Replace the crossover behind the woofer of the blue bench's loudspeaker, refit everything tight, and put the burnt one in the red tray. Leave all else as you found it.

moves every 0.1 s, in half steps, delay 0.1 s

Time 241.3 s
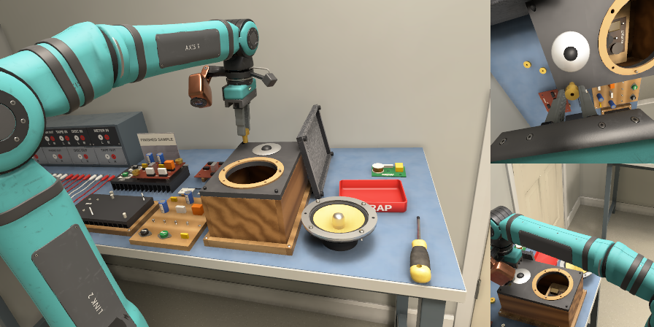C524 R489575462492600503467500406025

R498524502
hold
hold
R500502498
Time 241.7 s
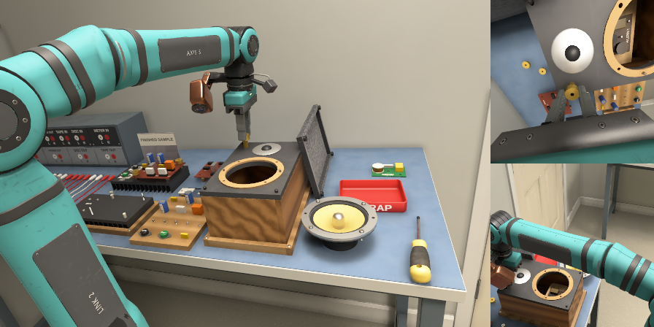C524 R489578463492600503467500406025

hold
hold
R500500498500500500517
hold
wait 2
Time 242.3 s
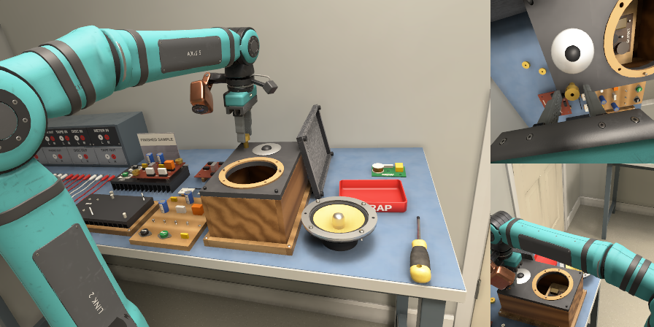C524 R489578463492600503467500406042

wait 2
R498482498
R498468494
R497458478
R496460452
R493472416500500502500
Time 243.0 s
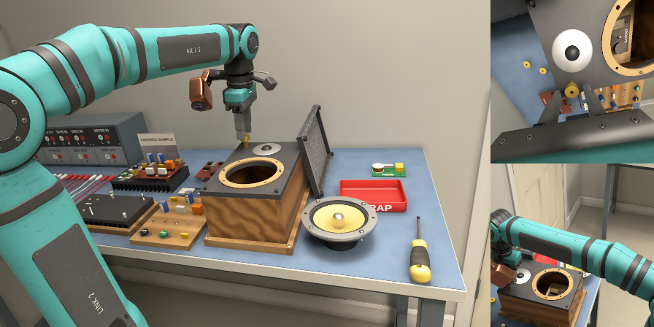C524 R489574462492600503467500406042

R490488384502500504500
R487508362502500506500
R487526356502500506500
R487544360502500506500
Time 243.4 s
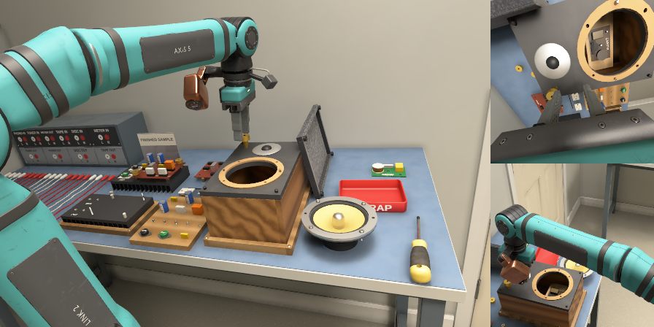C524 R488573446490599504467501406042

R490562374
R493582404500500504500
R494598440
R497608468
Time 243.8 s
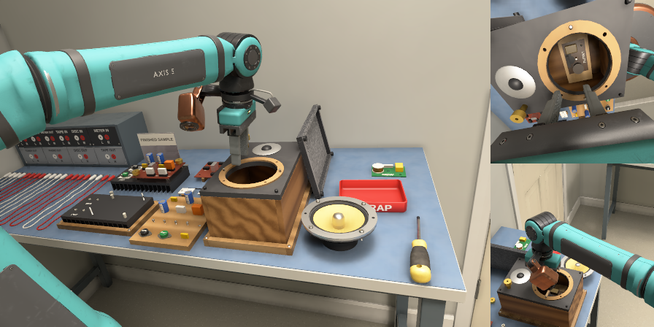C524 R486582428487599505467501406042

R498608486
R498590492
R498570496
R500548498
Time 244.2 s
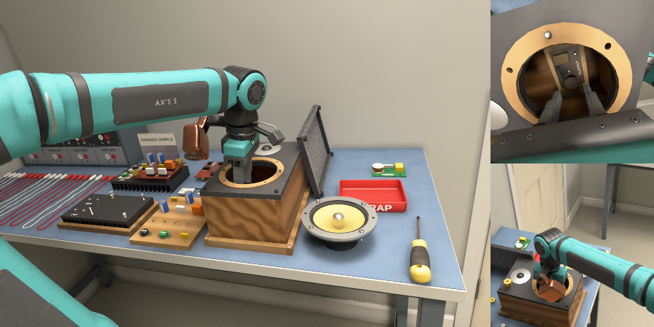C524 R486596426487599505467500406042

R500534498
R500522498
hold
hold
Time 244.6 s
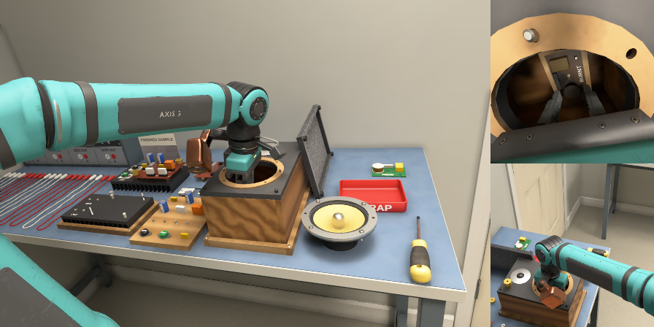C524 R486603426487599505467500406042

hold
hold
R498498498500500500460
R498498498500500500460
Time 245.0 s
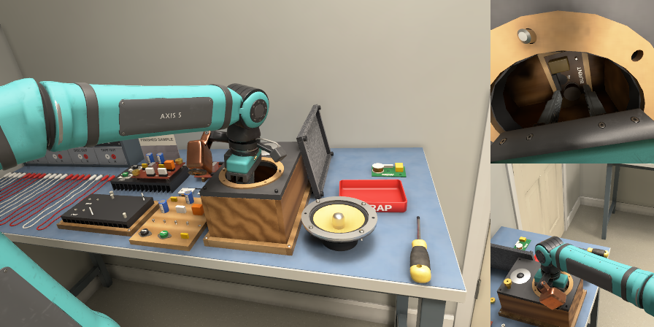C524 R486604426487599505467500406042

R498498498500500500466
hold
R500496498
R500490498
R500482498
R500470498
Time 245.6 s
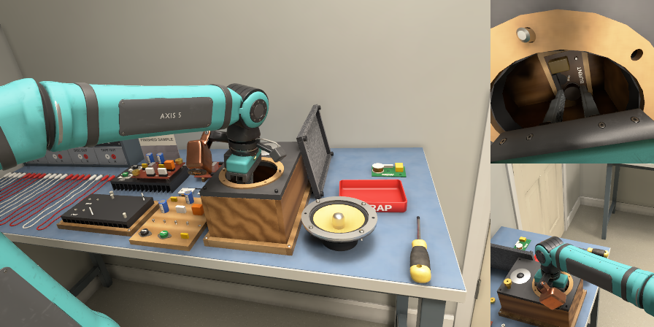C524 R486604426487599505467500406030

R500458498
R500434498
R498410498
R498388498
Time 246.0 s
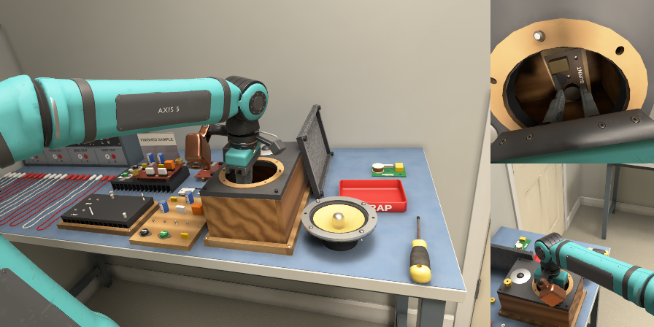C524 R486597425487599505467500406030

R498380498
R500392498
R500414498
R500444498
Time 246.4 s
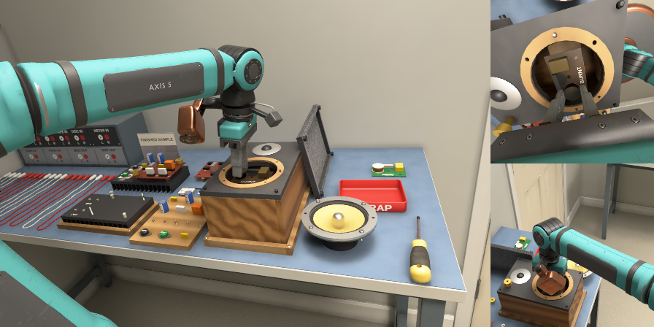C524 R486582426487599505467500406030

hold
hold
hold
hold
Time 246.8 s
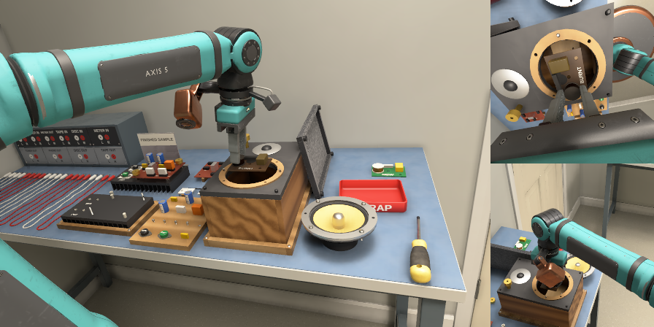C524 R486576426487599505467500406030

hold
R514490500
R532482503
R568470506
R600462509500498500500
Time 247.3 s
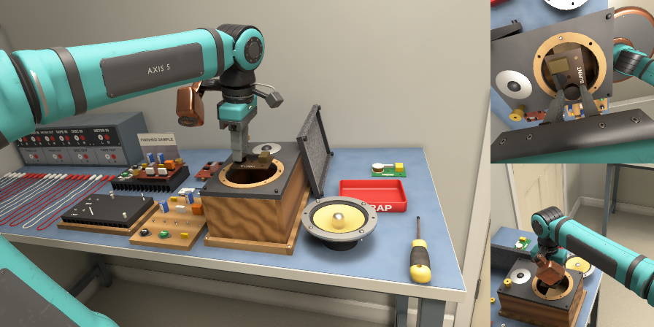C524 R488574426487599505467500406030

R628462512
R645466513500496498500
R653476513500496498500
R655484513500496498500
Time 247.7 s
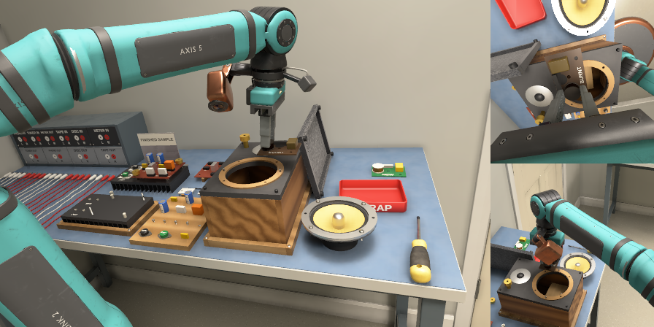C524 R509569428486599505468500405030

R655492513500496498500
R655500513500496498500
R655512513500496498500
R651528513500496498500
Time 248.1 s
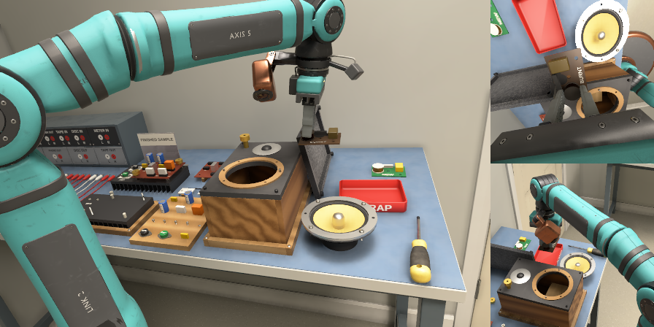C524 R532568429486599505470500404030

R638554511500496498500
R624578510498496498500
R606600508500496498500
R588614507
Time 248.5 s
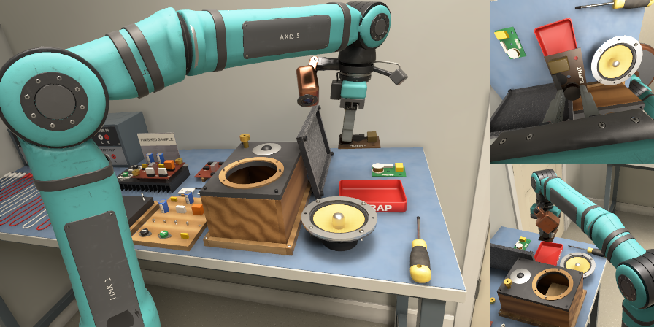C524 R550576431486599504472500404030

R564616506500498500500
R544608503
R524590501
R510570500
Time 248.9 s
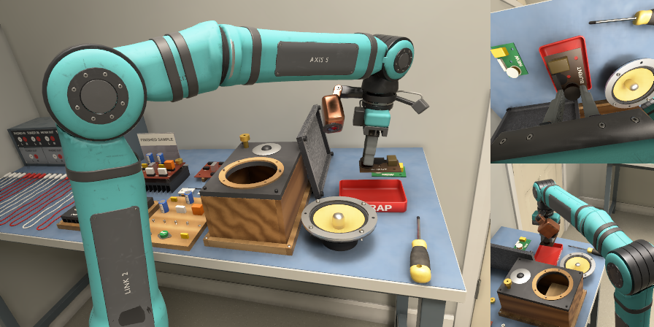C524 R561595432486599504473500404030

R502544500
hold
hold
hold
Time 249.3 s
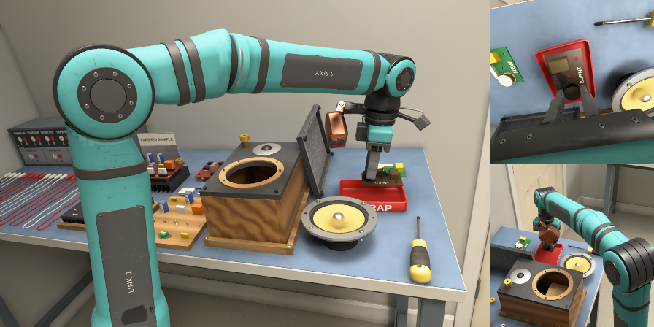C524 R562601432486599504473500404030

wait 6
R494506492500498498500
R494518486
R491540480
R491554478500498500500
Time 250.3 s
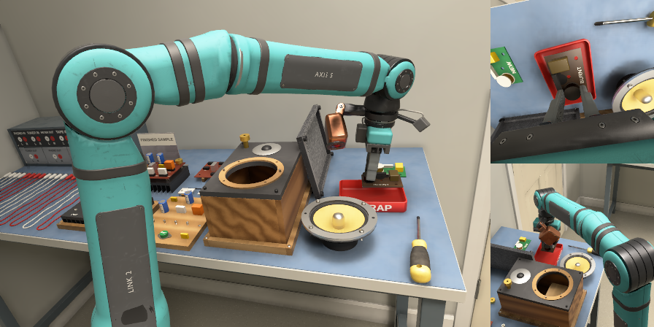C524 R561602431487599504474500403030

R493558484
R494552488500498500500
R496540494
R496530496
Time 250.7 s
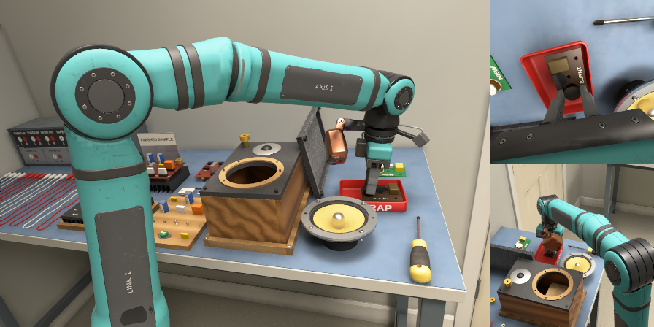C524 R560610429487599503475500403030

R498518498
hold
hold
hold
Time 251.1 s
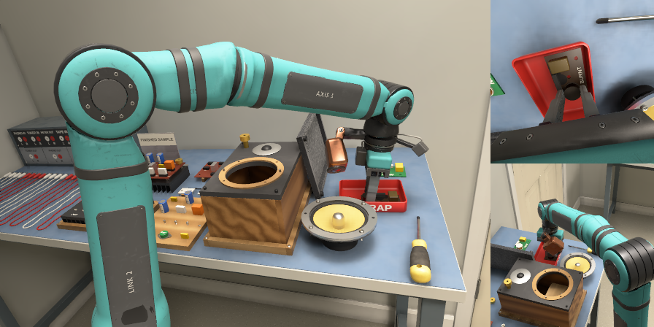C524 R560614428487599503475500403030

hold
R498498500500500500513
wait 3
R498496498
hold
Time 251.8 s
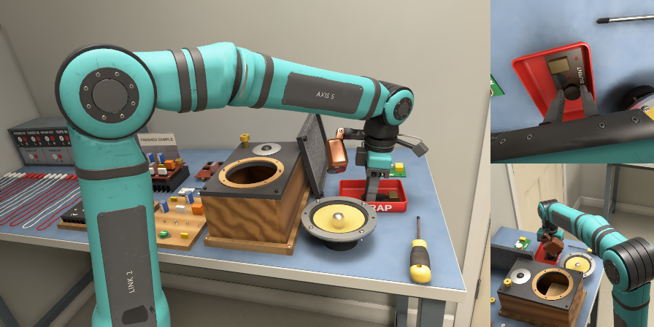C524 R560615429487599503475500403040

hold
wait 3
R498480500
R498462502
R504436512
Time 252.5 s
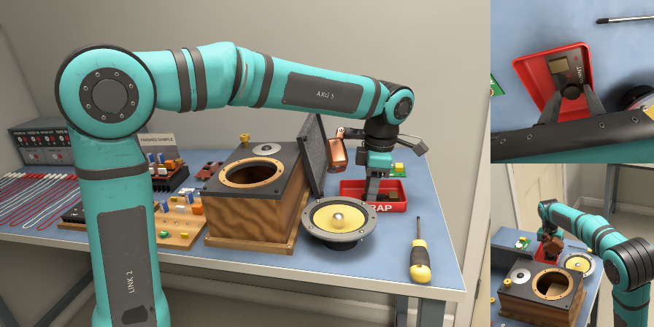C524 R560614428486599503475500403043

R513420530
R530424563500504500500
R545438597500506500500
R556452622500508500500
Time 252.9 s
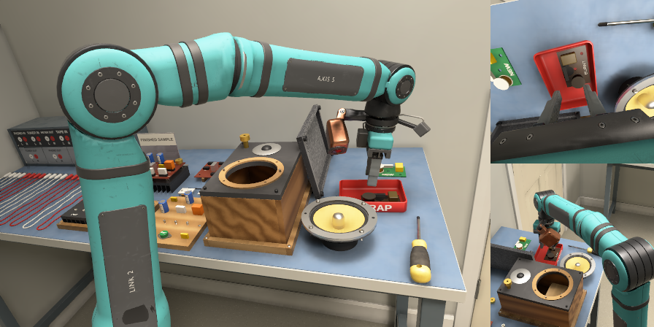C524 R563603433487599503474500403043

R563462636500510500500
R565464640502510500500
R563470636502510500500
R554492616
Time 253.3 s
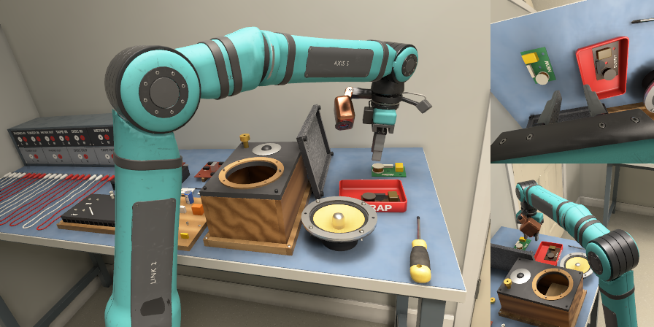C524 R573598453486599504470499405043

R541516589
R524538555
R511544530
R504534512
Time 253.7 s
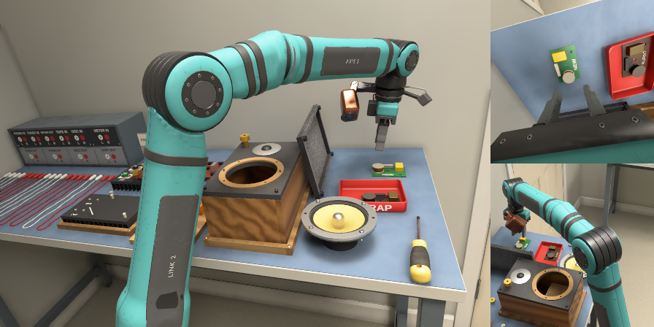C524 R579600466486599504467500405043

R500520504500502498500
hold
hold
R498498498500500500500
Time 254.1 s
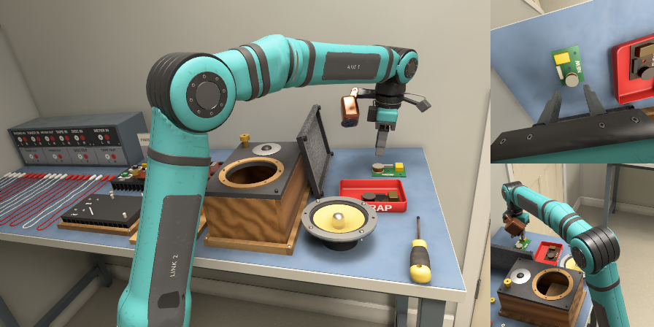C524 R580604467487599504467500406043

hold
R498496498
hold
hold
hold
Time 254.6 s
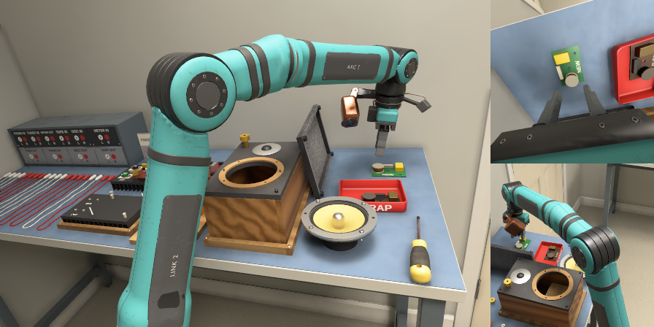C524 R580604467487599504467500406043

R496516498
R496534498
R496554498
R496560500
R496552500
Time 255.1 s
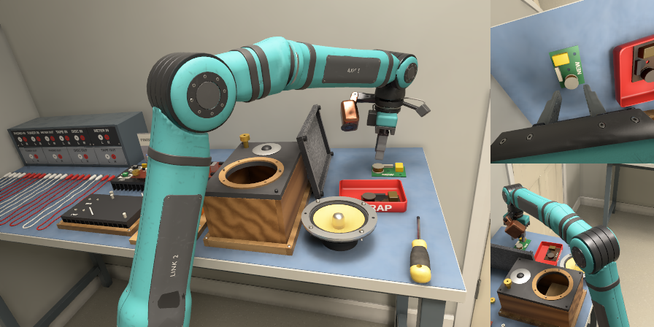C524 R580609467487599504467500406043

R496540500
R498522498
R498510498
hold
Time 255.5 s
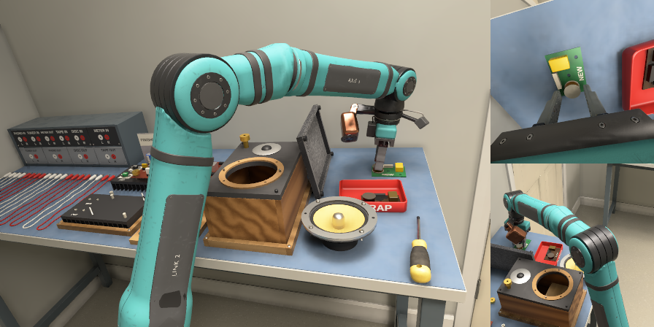C524 R580615467487599504467500406043

hold
R498498500502500500460
R498498500502500500460
R498498498500500500470
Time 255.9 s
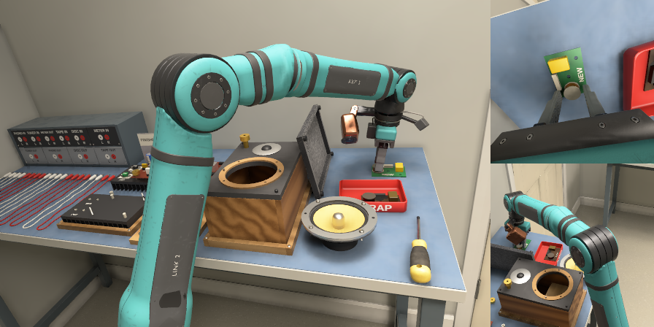C524 R580616467487599504467500406030

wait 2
R498494498
R498488500
R498480500
R498472500
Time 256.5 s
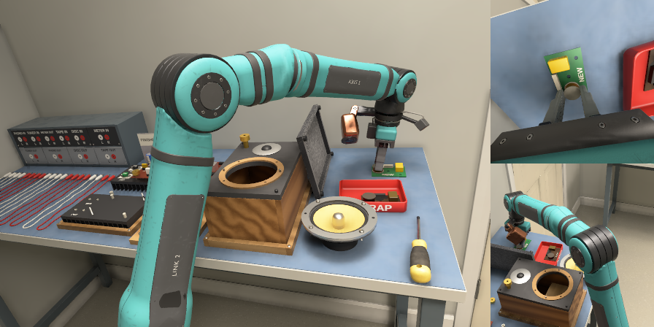C524 R580615467487599504467500406030

R498468498
R498468498
R498474498
hold
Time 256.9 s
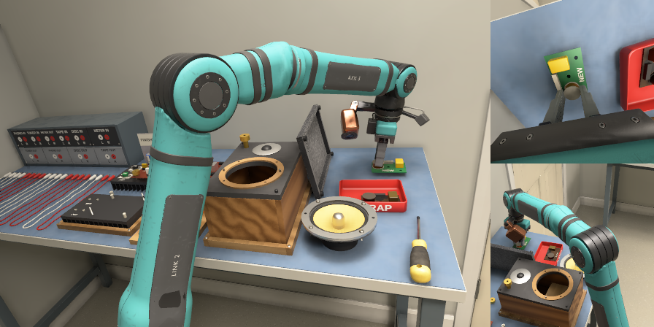C524 R580612467487599504467500406030

hold
hold
hold
R492482492
R487464484
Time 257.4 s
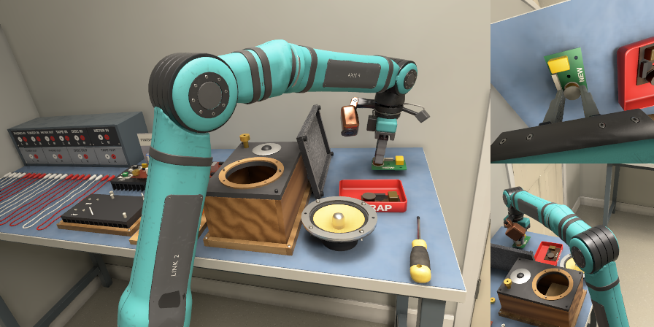C524 R580610467487599504467500406030

R477430469
R466400455
R456378445
R448368438
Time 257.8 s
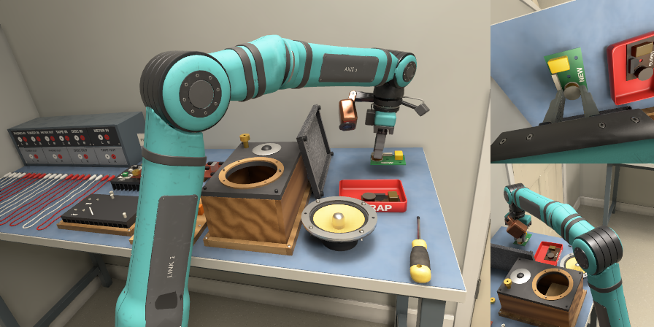C524 R577603464487599504467500406030

R438370436
R428374434
R412384433
R398396433
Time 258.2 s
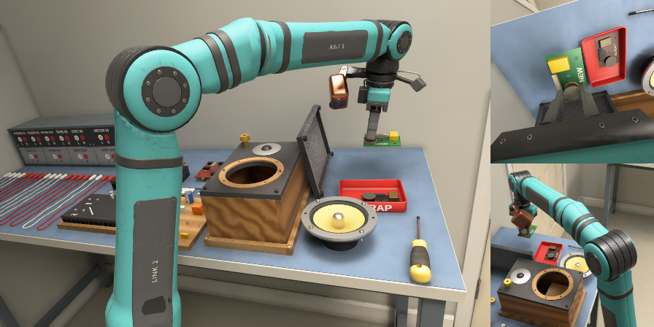C524 R568582454487599505467500406030

R384412434
R374428436
R364444439
R356460443
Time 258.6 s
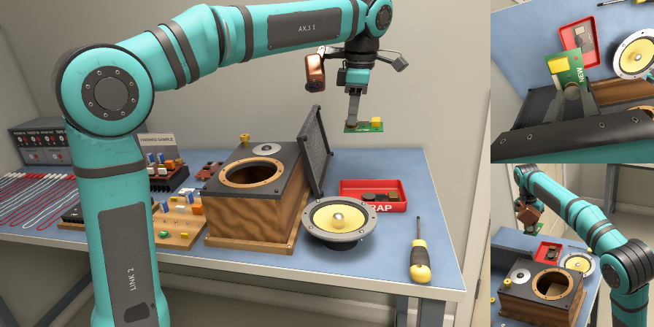C524 R553570446487599505467500406030

R352476445
R348490449
R346498451
R346504453
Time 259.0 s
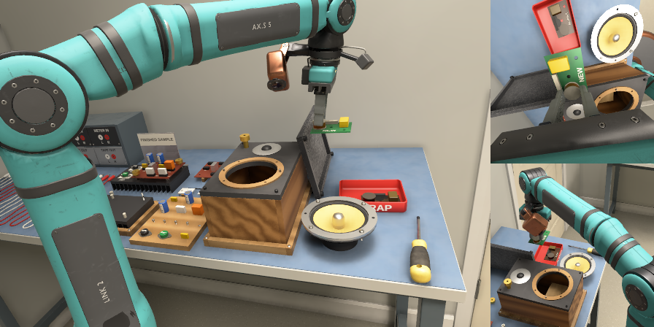C524 R529566437487599504467500406030

R346506453
R346506455
R346506455
R350508457
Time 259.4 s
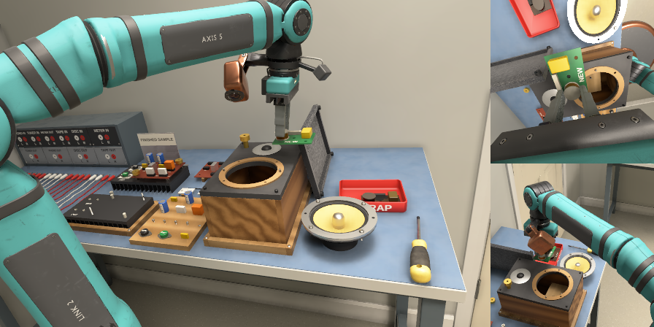C524 R506567431487599504467500406030

R373522462
R401538469
R439560480
R468578489
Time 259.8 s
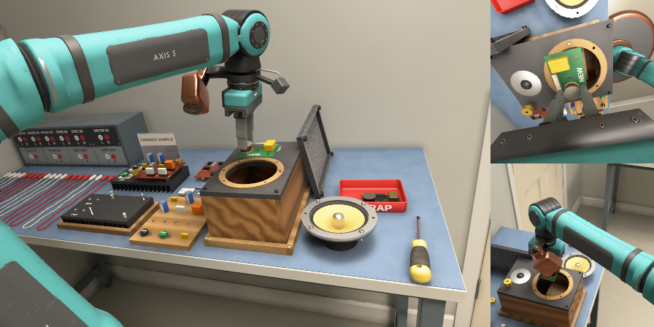C524 R488571426487599504467500406030

R488588494
R496594498
R498594498
R500594498
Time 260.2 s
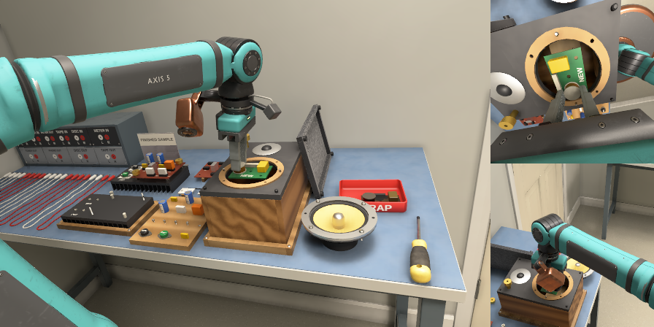C524 R485582426487599504467500406030

R498584498
R500570498
R498546498
hold
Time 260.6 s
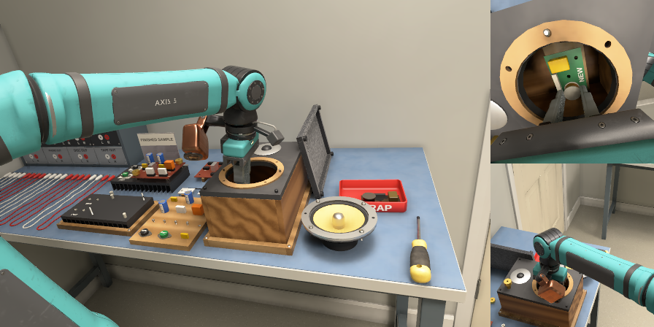C524 R485596426487599504467500406030

hold
R500500498
hold
hold
hold
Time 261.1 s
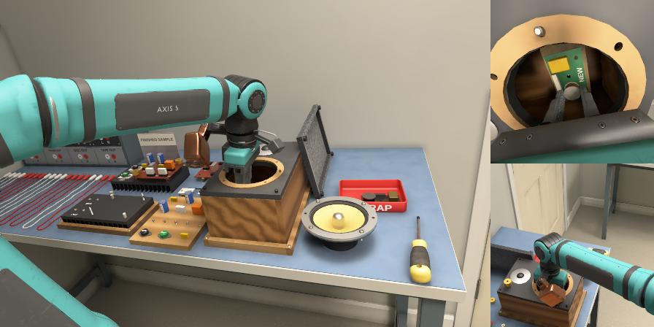C524 R485599426487599504467500406030

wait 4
R500498498
hold
hold
R500500498
R500502498
R500506498
R500508498
R500512498
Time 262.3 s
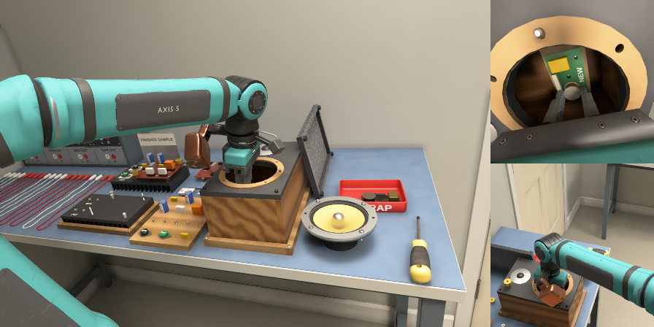C524 R485600426487599504467500406030

R500514498
R500514498
R500514498
R500512498
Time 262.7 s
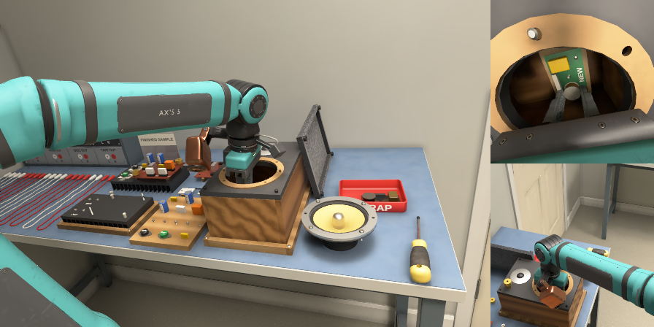C524 R485602426487599504467500406030

hold
hold
hold
R498500498500500500513
